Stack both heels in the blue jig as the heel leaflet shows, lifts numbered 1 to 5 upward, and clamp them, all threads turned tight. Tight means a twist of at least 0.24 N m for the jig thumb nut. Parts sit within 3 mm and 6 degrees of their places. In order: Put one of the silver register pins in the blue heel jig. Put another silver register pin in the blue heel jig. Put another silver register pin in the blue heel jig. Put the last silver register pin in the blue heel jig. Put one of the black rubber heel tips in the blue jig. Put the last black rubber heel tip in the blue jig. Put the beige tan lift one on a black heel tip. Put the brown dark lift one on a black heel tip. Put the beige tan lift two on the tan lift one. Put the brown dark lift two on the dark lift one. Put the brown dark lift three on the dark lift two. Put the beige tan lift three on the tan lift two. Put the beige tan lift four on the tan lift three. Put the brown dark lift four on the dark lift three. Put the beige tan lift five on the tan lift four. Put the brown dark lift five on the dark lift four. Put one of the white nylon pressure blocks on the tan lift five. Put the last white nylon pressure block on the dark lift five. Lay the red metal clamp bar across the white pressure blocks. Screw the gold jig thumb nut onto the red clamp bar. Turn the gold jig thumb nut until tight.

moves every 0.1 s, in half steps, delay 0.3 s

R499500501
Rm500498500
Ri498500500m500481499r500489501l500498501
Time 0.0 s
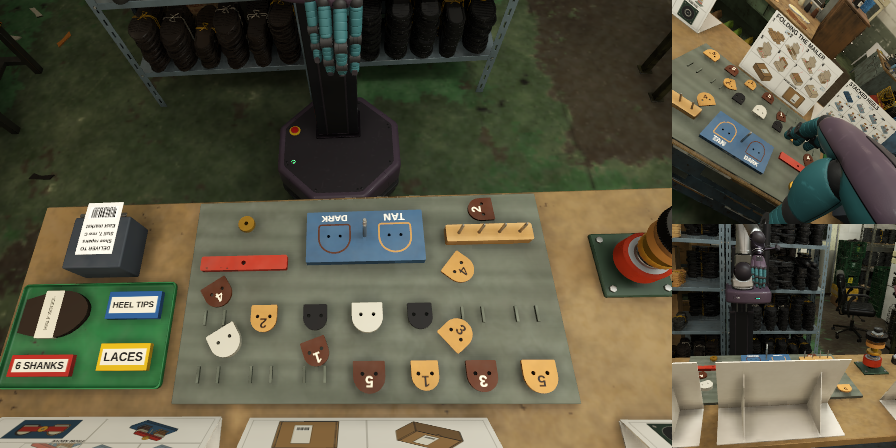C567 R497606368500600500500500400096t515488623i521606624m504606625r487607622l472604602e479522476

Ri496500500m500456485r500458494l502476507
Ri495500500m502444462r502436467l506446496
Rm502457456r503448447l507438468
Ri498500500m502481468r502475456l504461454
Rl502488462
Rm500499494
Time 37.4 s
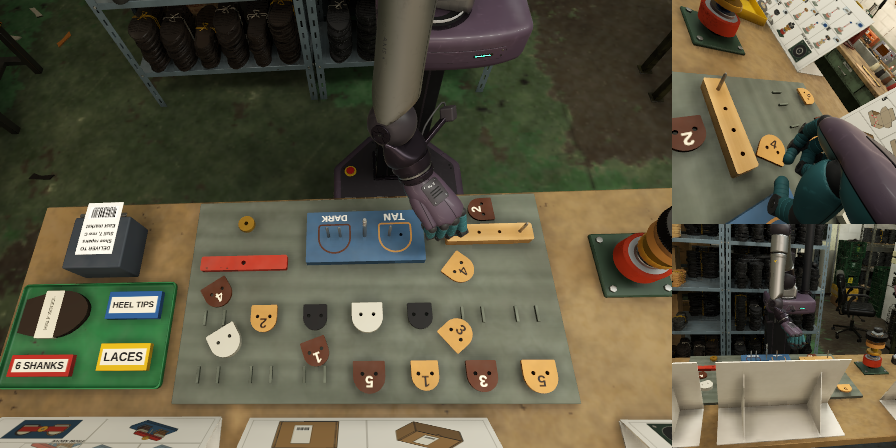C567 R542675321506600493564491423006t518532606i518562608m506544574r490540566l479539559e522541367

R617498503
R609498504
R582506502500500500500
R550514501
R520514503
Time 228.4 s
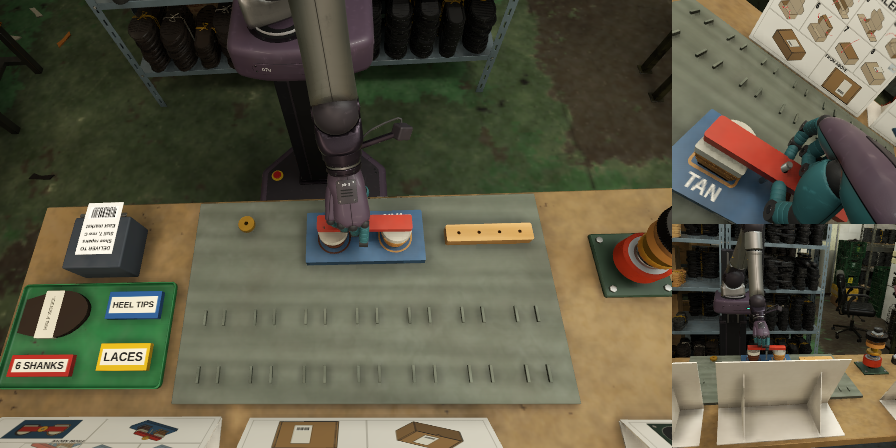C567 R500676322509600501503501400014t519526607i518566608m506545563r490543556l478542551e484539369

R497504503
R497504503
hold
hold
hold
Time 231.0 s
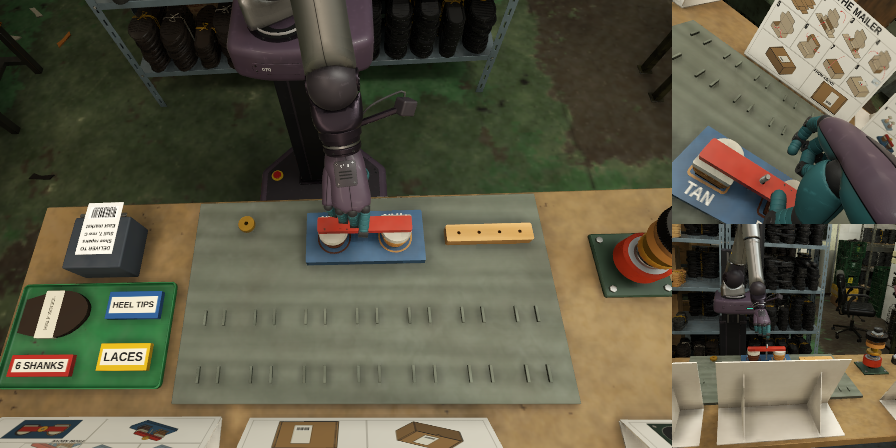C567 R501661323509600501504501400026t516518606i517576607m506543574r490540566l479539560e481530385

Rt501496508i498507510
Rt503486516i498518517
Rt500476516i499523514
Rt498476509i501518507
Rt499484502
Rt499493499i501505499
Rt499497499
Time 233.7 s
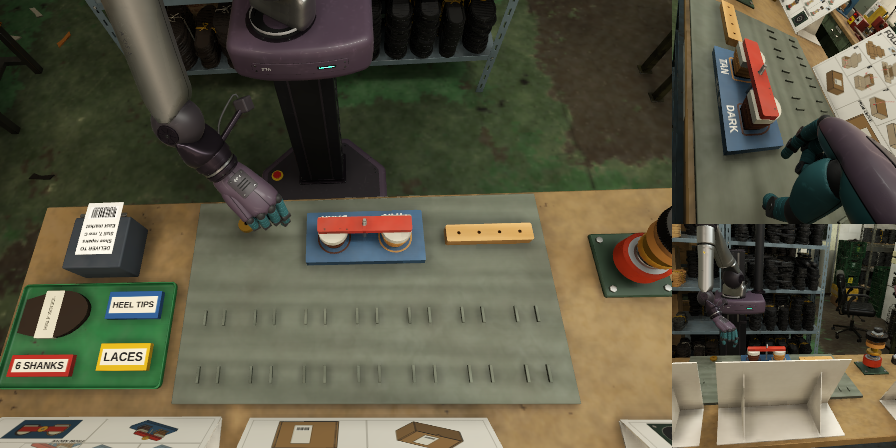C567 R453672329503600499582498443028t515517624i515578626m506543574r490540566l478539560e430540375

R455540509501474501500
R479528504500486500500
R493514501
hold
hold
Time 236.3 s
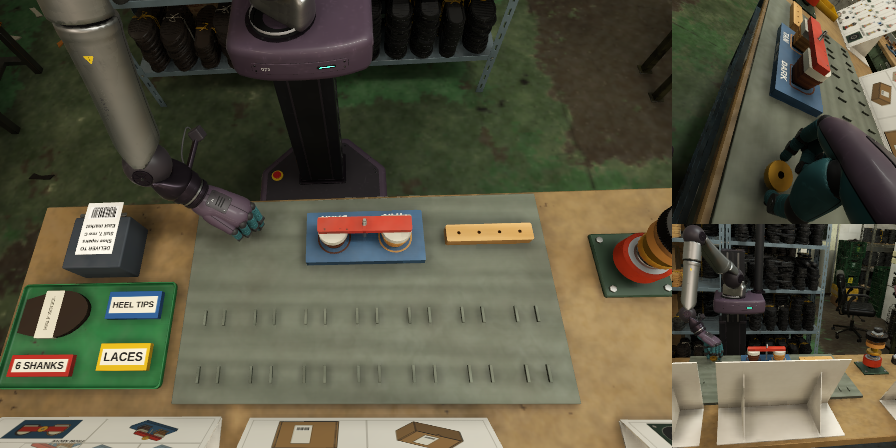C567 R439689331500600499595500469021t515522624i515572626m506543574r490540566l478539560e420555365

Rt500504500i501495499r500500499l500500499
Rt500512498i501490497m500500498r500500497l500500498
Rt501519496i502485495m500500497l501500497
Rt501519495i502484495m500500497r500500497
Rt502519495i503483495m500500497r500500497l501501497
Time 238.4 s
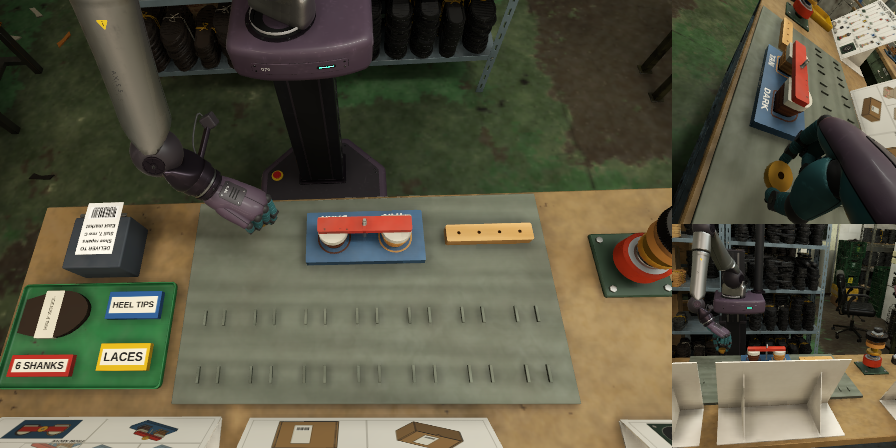C567 R455674328500600499595500470018t516523624i515567625m507545563r490542556l478542551e435542370

R624460477
R626468475500498497500t500518495r500501500
R624474477500496500500e551498491
R617478478500496500500
R593482482
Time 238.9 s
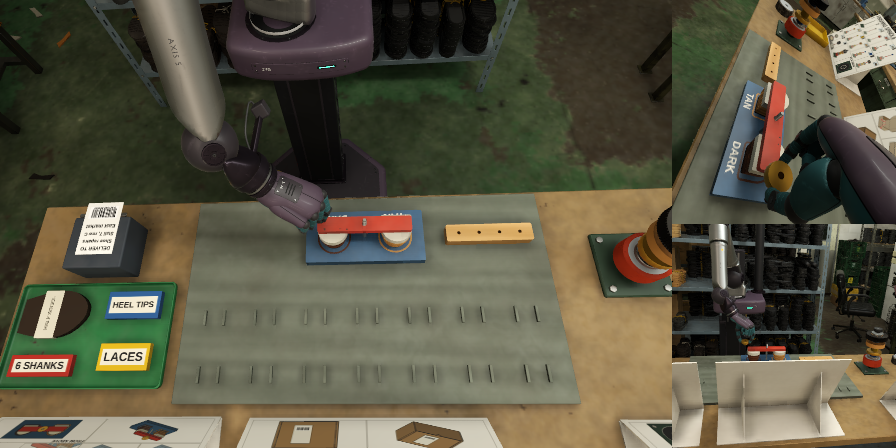C567 R482663322500600500596500472018t516523624i515567625m507545562r490543556l478542551e450536371

R565486488499498499500
R534492494
hold
hold
hold
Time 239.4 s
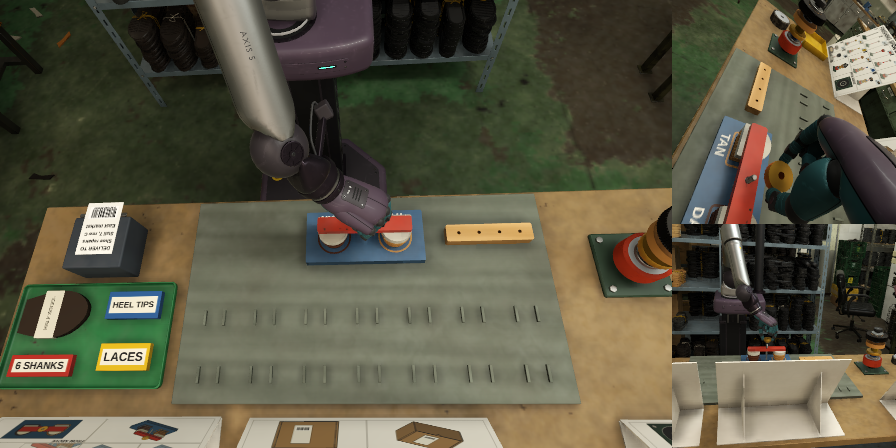C567 R504659318499600500597501474018t515523624i515567625m507545562r490543556l478542551e458536370

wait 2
R497498503
hold
R496498501
hold
R497498503
hold
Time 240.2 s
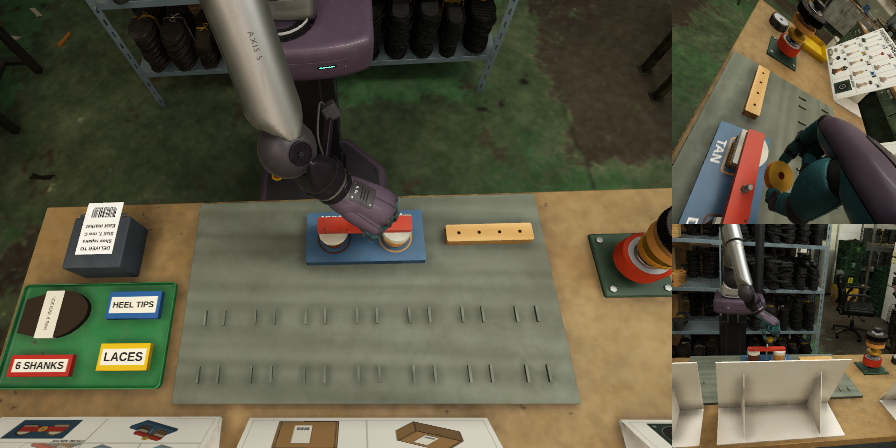C567 R505659318500600500597500474018t515523624i515567625m507545562r490543556l478542551e458536369

hold
R492502514
R486506526
R483512531
R485518527
R489520517
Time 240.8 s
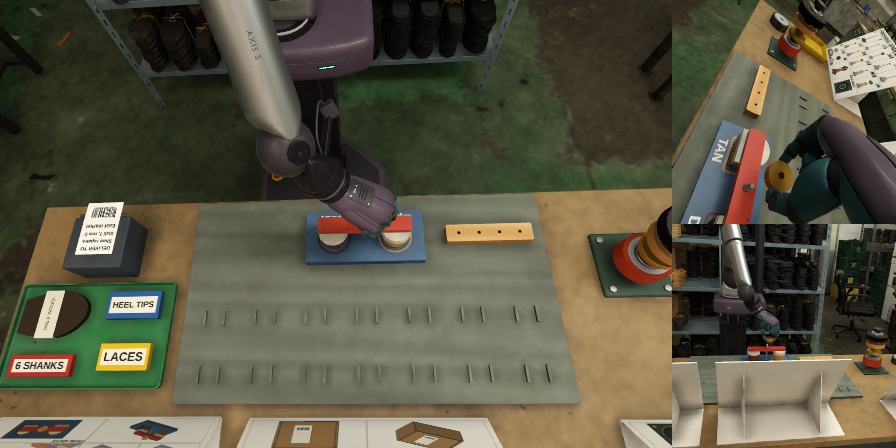C567 R504660319500600500597500474018t515523624i515567625m507545562r490543556l478542551e457536370

R494520509
R499516504
R499512501
R499508501
hold
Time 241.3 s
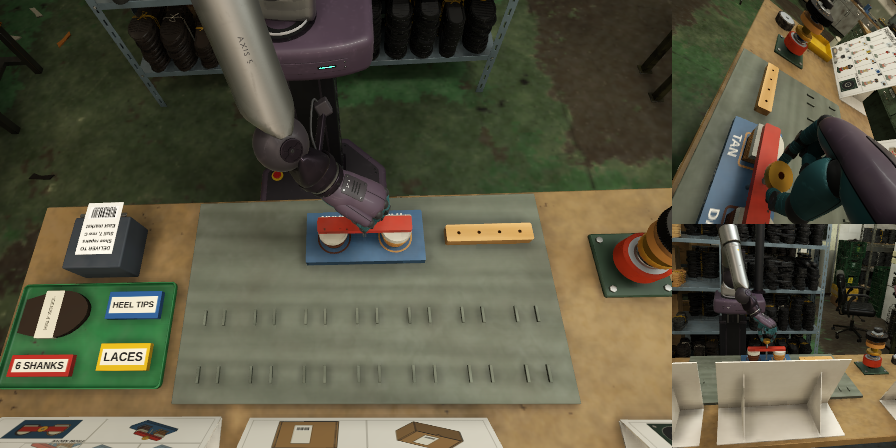C567 R502664323500600500597500474018t515523624i515567625m507545562r490543556l478542551e455537368

hold
hold
R497506503
R499514501500504500500
R499514501499522499500e474510492
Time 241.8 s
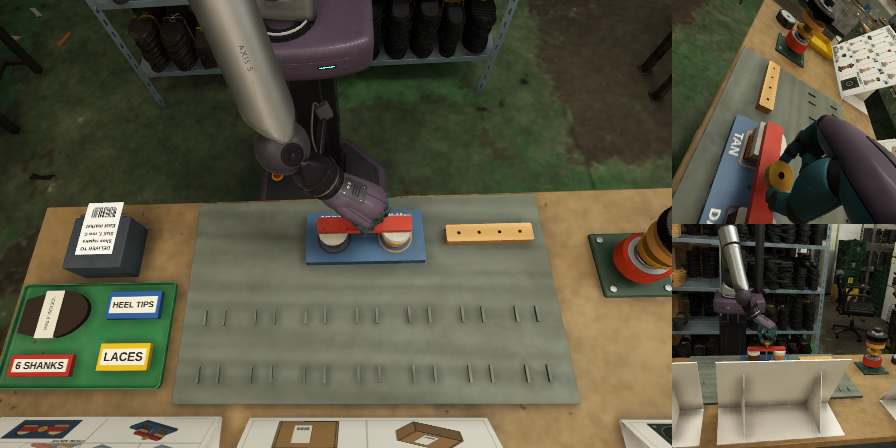C567 R502665323500600500597500474018t515523624i515567625m507545562r490543556l478542551e454538367

R499506501499542499500e459506502
R497500503500546500500
R497498500500540500500
R497500503500532500500
R497500506501530501500t503518496
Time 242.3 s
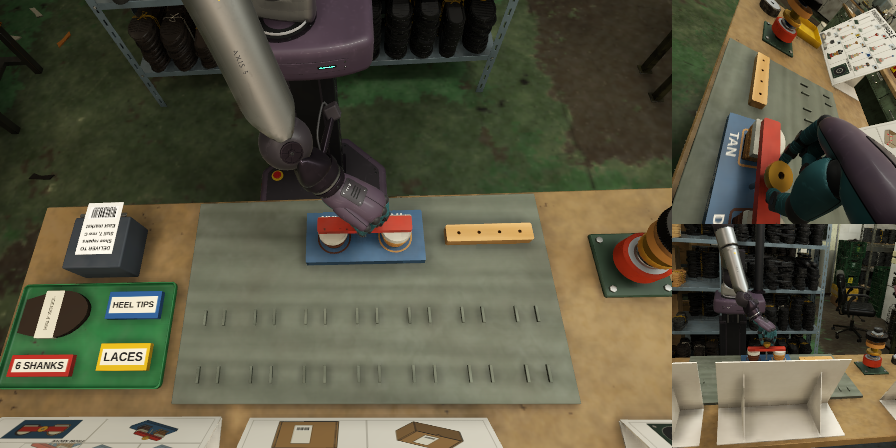C567 R502668322500600500590499456018t514523624i515568625m507545562r490543556l478542551e449540366

R497500506501528501500
R499498501500530500500
R499498501499530501500
R499500501499542501500
R497500500499556501500
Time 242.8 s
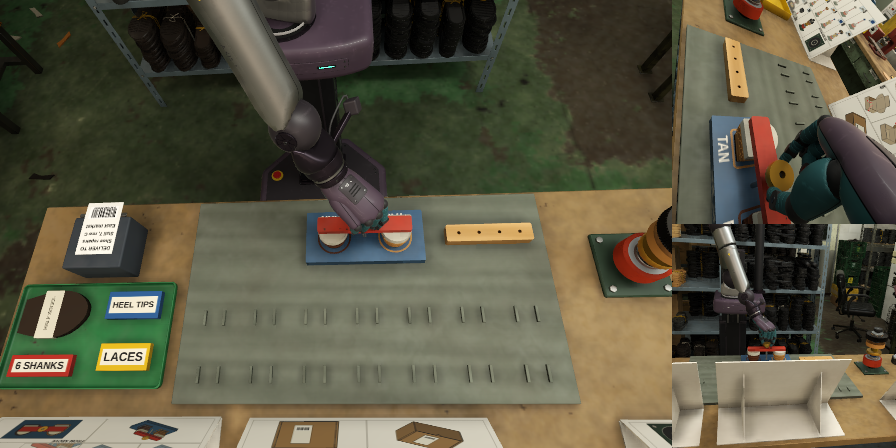C567 R502668323500600500577500436017t514524624i514569625m507545562r490543556l478542551e451538368

R497498500499566501500
R494498500499570501500
R494500500499572501500
R494500500499574501500
R494500503499572501500
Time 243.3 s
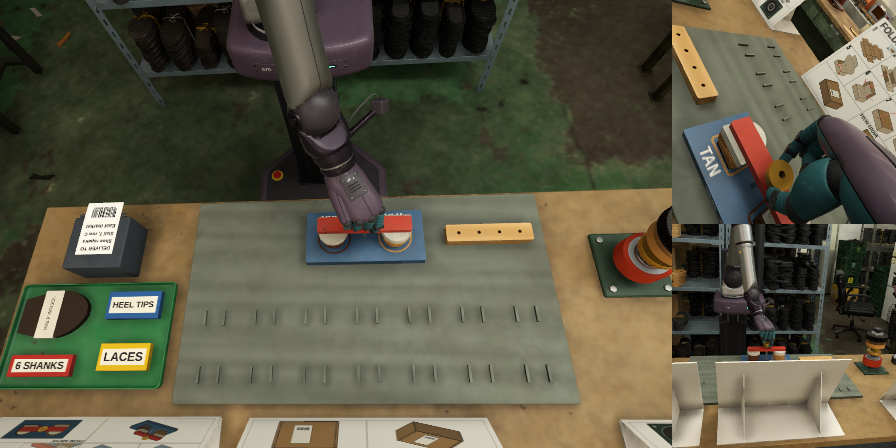C567 R502668322500600501544501410017t515525624i514569625m507545562r490543556l478542551e477534375

R496498501499566501500
R496498501499546501500
hold
Rt499516496i503481495
hold
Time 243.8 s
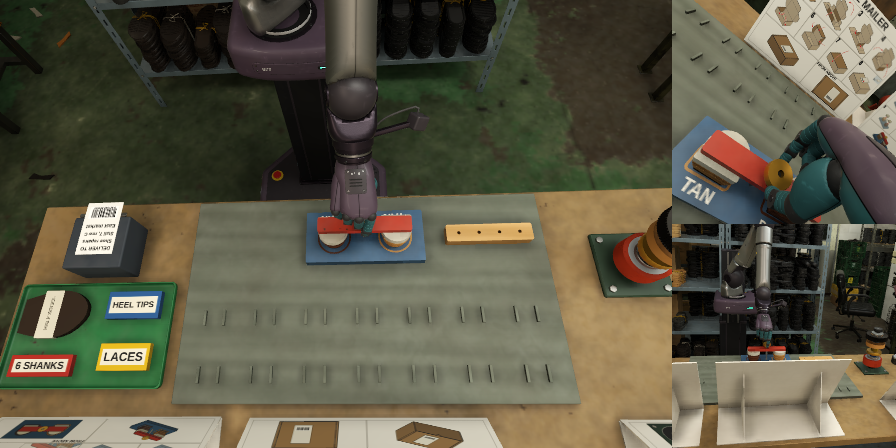C567 R502668322500600501495501400017t517525624i514569625m507545562r490543556l478542551e504537388

hold
Rt499509498i501490498
Rt500501500i500499500
Rt500498500i500502500
Rt500496500i500504500
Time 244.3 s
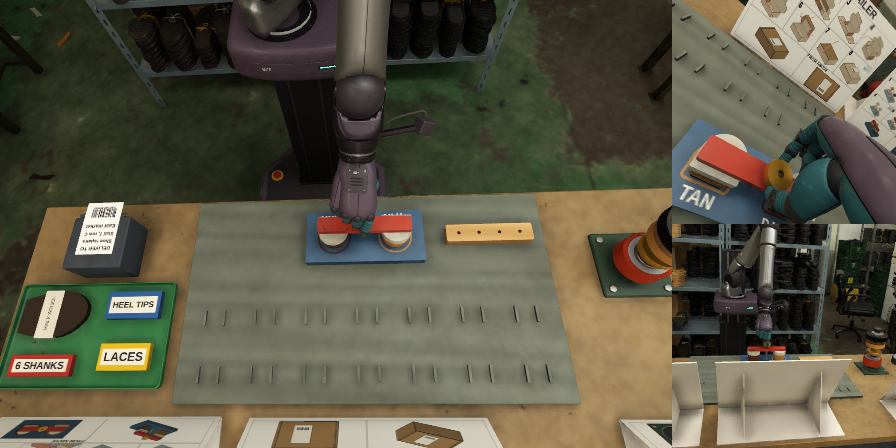C567 R502668322500600501491501400018t517524624i515569626m507545562r490543556l478542551e506538390

Rt499491500i500509500m500499502r500499502l500499501
Rt499490500i500511500m500498507r500498503l500498504
Rt499493500i500507500m500499508r500498507l501497504
Rm500499507r500500505l501499505
Rm500500505r500499503
Rm500500504r500500502l500500503
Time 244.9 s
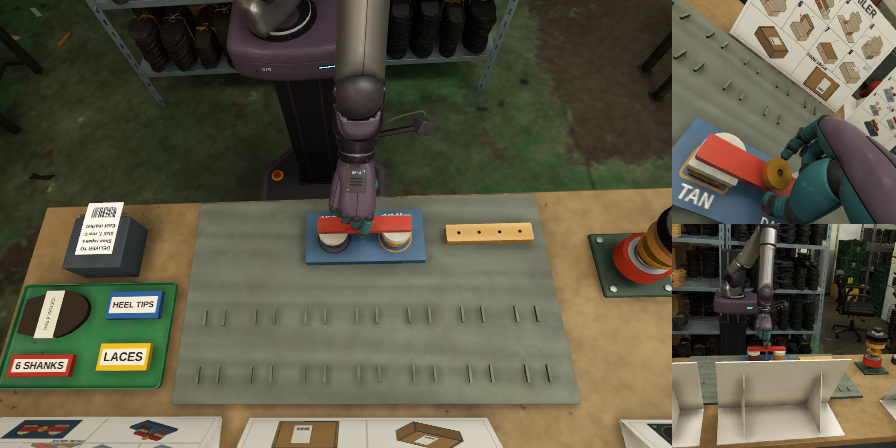C567 R501668322499600501491500400032t516515624i515580626m507544567r490542558l478540553e506538390

Rr500500502
Rr500500502l500500502
R506498508r500500502
R519496521499500499500
R513496530499498499500r500499501l501500501
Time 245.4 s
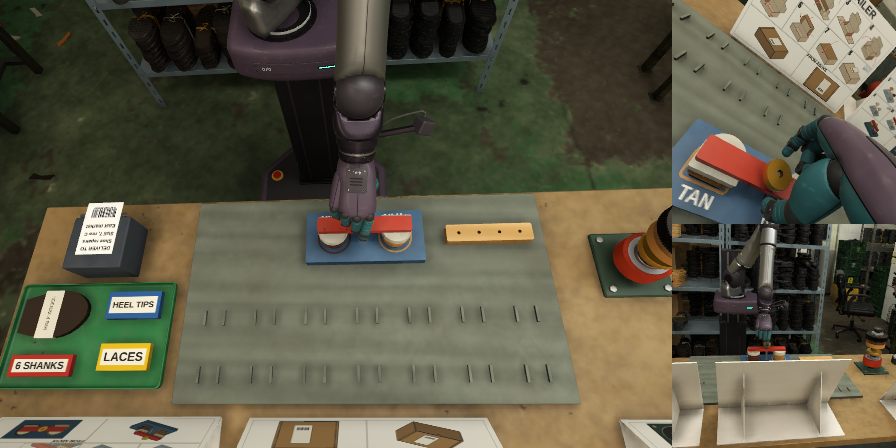C567 R501668322499600500491500400034t515513624i515581626m507543574r490541564l478539558e507538390

R482496527500492500500r500499501
R455498526500486500500
R445500533501482499500i501496499
R462500544501482499500i501493499
R489498551500480500500i501493500
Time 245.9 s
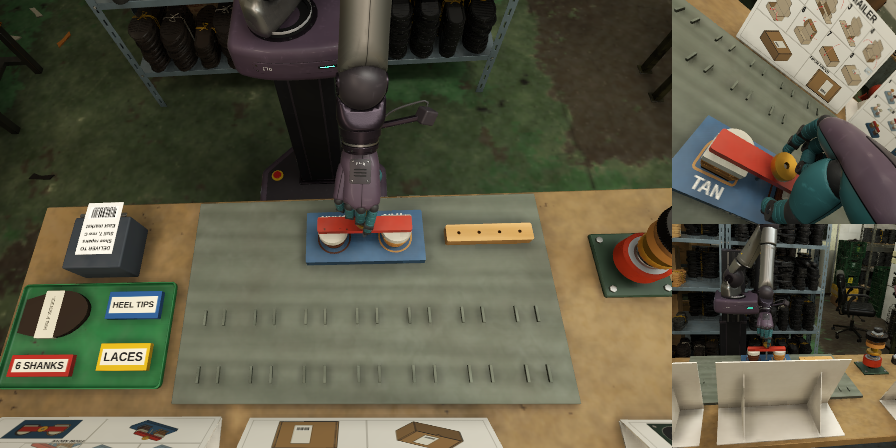C567 R501667326500600500496500400037t515513624i515586626m507544574r490540566l479539560e503536391

R517498545500480500500i501494500
R538500532500480500500i501494500
R550500510501480499500i502496500
R547500484500480500500
R528500466500482500500i501502501
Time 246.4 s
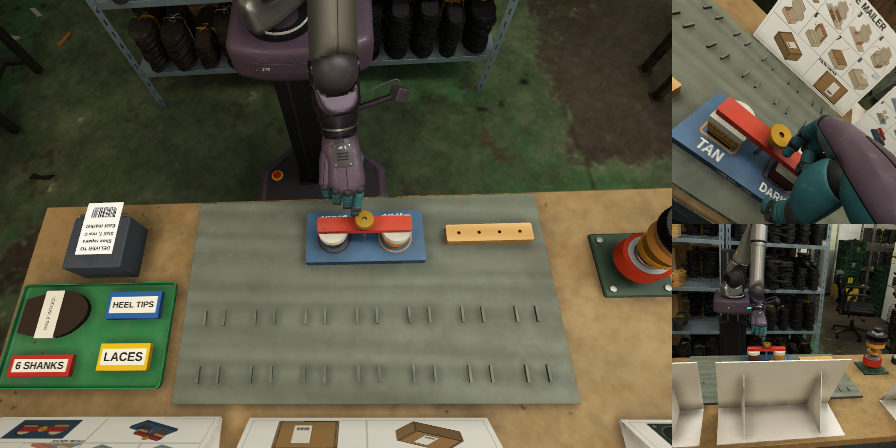C567 R498667336500600500510500400032t515513624i514576625m507544574r490540566l479539560e495532390

R503500455500482500500i500504500
R477500455501482499500i499504500
R453500462500482497500i498507500
R436498479499484499500i498507500
R431500505500484500500i497501500
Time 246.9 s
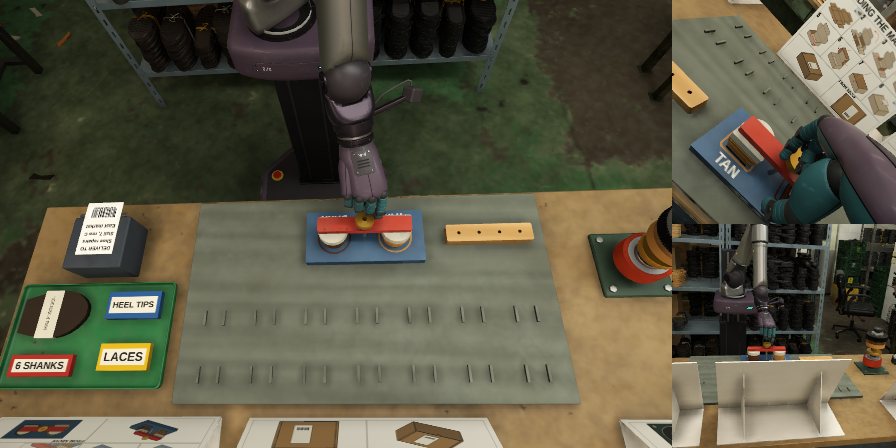C567 R505667329500600500525500403031t515513624i518575625m507544574r490540566l479539560e491533384

R446500529500484500500i498496500
R472500545500482500500i499494500
R500498548500482500500i500494500
R526500542501482499500i501495500
R543500525501480499500i502496500
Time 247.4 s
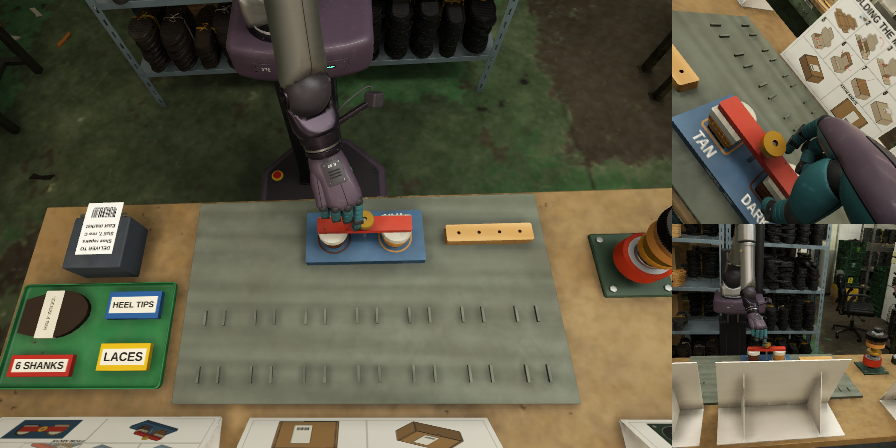C567 R493668330500600500538500407036t515513624i513584625m507544574r490540566l479539560e477532379

R551500502500480500500i502500501
R542500477500480500500i502503501
R525500457500480500500i501506501
R497500449500482500500i500506500
R470500451500482500500i499505500
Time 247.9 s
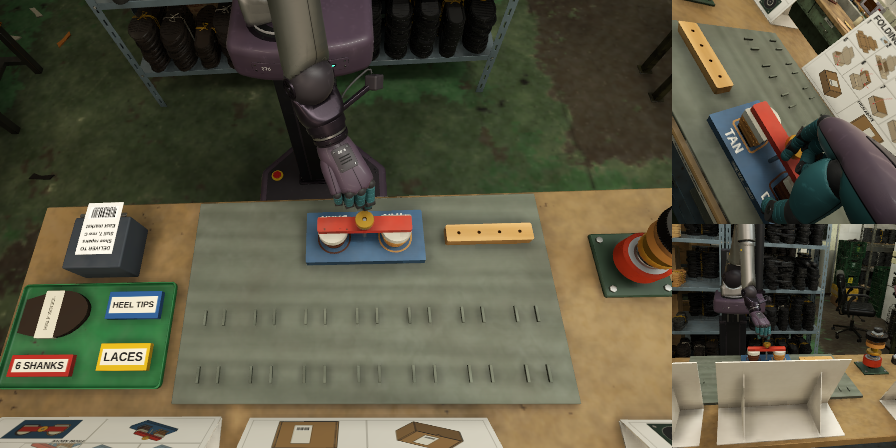C567 R501668334500600500551500414031t515513624i516575625m507544574r490540566l479539560e477532379

R449500461499482499500i498505500e423510472
R435500481500484500500e422508485
R439498507501484499500i498496500e435502498
R458498534501482499500i499493500e456496507
R485500547500482500500i500493499e476496510
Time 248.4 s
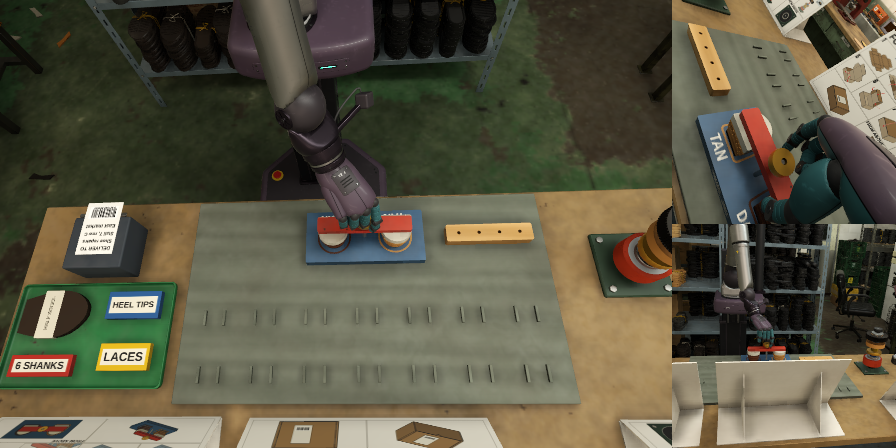C567 R496668324500600500564500423037t515513624i515587626m507544574r490540566l479539560e464534373

R510500549500482500500i501492499e494496509
R534500539500480500500i502496500
R548500519500480500500
R548502494500480500500i502503501
R537502469501480499500i501504500
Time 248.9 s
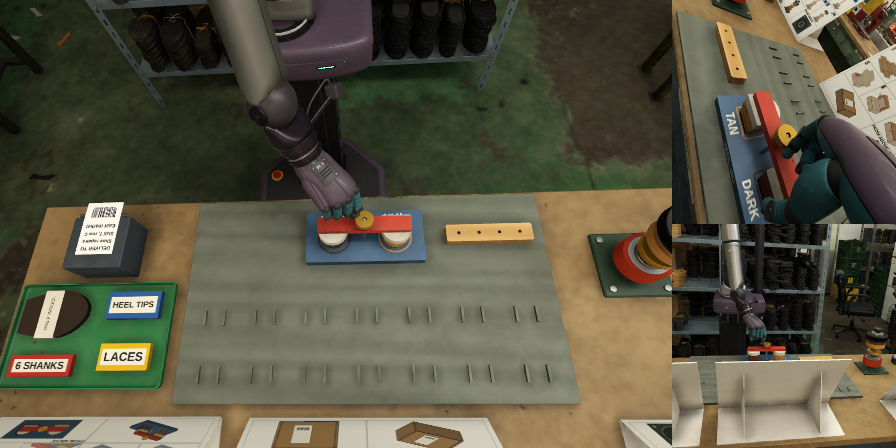C567 R492668332500600500573500432031t515513624i514575624m507544574r490540566l479539560e458533375

R515500450500482500500i500506500
R490498442499482499500i499506500
R464498445499484499500
R446500461500484500500i498501500
R441500489500484500500i498496500
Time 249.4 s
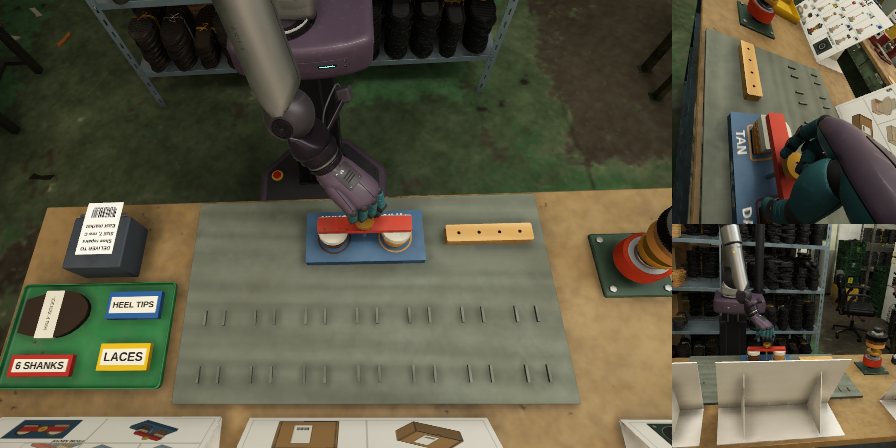C567 R500668327500600500583500445034t515513624i517582625m507544574r490540566l479539560e455536370

R451500519500482500500i499494500
R468500538500482500500i500493500
R492500551500480500500i502492500
R519500552500480500500
R541500538500480500500i502499501
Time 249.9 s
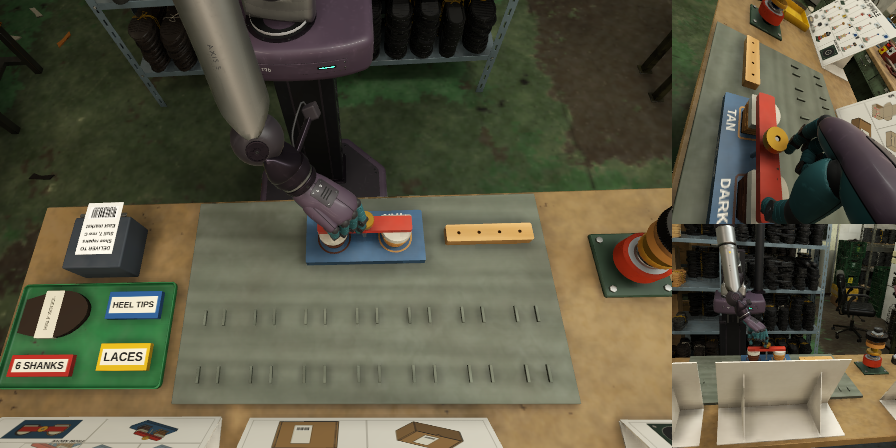C567 R489668324500600500590500456036t515513624i513584625m507544574r490540566l479539560e452537369

R550500512500480500500i502503501
R545502483501480501500i501504501
R534500471500484500500i500505500
R518500476i499507500
R506498486500498500500i498508500
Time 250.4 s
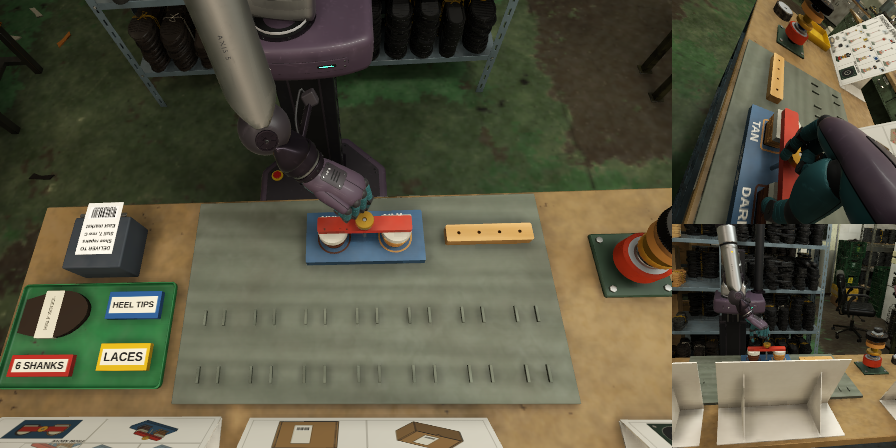C567 R496668330500600500595500470031t515513624i517574625m507544574r490540566l479539560e455537369

Ri498505500
Ri498502500
hold
R494498492i499499500
R489498472i499498500
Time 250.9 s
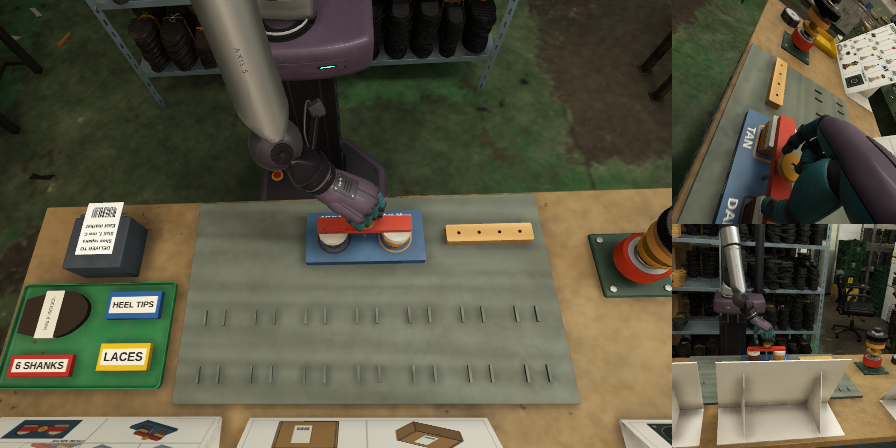C567 R498668326500600501597500474035t515513624i515584626m507544574r490540566l479539560e457538367

R476498459i500496500
R459498462i499494500
R446498483i500492500
R446498512i500491499
R462498538i501491499e475492517
